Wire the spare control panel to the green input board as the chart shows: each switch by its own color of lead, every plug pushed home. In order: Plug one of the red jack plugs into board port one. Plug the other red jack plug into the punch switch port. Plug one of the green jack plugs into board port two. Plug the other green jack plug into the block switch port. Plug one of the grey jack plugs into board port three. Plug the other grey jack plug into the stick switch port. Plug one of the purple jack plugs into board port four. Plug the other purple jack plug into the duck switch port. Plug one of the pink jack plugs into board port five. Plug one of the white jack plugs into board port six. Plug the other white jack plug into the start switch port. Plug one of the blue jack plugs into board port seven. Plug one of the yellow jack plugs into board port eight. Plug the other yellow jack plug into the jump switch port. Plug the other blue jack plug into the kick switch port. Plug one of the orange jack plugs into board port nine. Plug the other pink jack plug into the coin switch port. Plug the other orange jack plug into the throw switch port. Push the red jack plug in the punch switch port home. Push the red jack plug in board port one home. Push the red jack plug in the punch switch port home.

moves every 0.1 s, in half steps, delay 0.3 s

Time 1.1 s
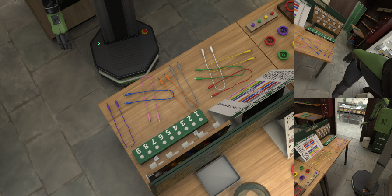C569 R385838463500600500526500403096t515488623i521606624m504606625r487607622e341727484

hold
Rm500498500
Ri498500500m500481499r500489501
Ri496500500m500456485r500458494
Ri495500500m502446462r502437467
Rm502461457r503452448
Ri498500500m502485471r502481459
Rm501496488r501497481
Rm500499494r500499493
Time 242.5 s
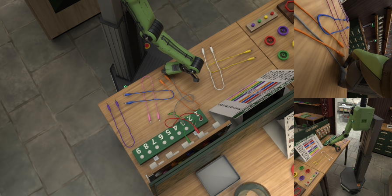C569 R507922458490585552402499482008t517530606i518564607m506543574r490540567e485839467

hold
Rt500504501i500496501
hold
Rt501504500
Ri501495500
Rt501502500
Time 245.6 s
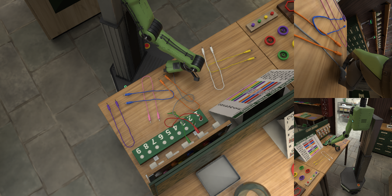C569 R508921459493588547401499488001t518534606i520556608m506544564r490542556e483840469

R502508500474528498500t501510495i500489494
R500508502472530500500t501512493i501487492
R500506504474532502500t502514492i503485491
R500506506476530504500t502516491i503484490
R500506506482526503500t502518489i504482488
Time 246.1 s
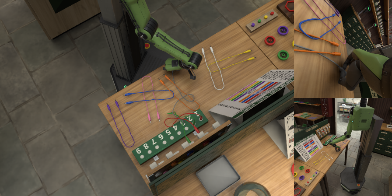C569 R509923458501595530400500505001t518534606i519556607m506545563r490543556e479841472

R500506506486520503500
R500506504492512503500t502517490
R500504504i504483488
R500502504
R500496504
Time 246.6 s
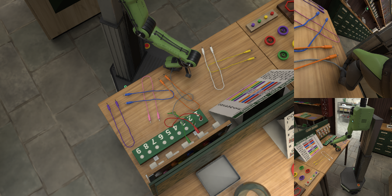C569 R509923457504599512404500528000t518535605i519555607m506545563r490543556e476842475

R500484504
R500474502t501515492i504484489
R500480502t500510495i503487492m500501499r500501499
Rt500505498i502491495
hold
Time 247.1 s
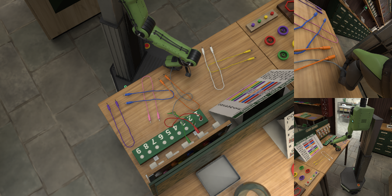C569 R509921458503599512404500529000t519535605i519556607m506545563r490543556e475842475

hold
Rt500506497r500500501
hold
hold
B497500502
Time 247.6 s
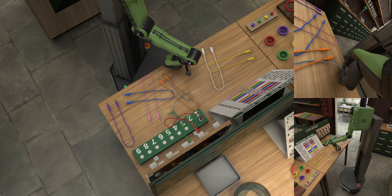C569 R509919458503599512404500529001t518535606i520556608m506546562r490544555e474843476

B487500508
B473500516
B460499523
B449499529
B441498533
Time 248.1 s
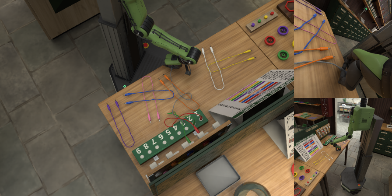C569 R507920461503599512404499526001t518535606i520555608m506546562r490544556e471842479

B438498536
B439498536
B443498533
B450499530
B460499523
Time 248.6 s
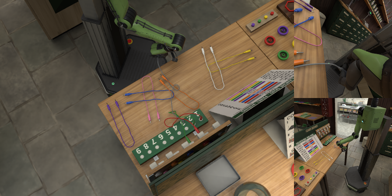C569 R488919477502599512401500515001t518535606i520555608m506546562r490544556e453842489

B472500516
B487500508
hold
hold
hold
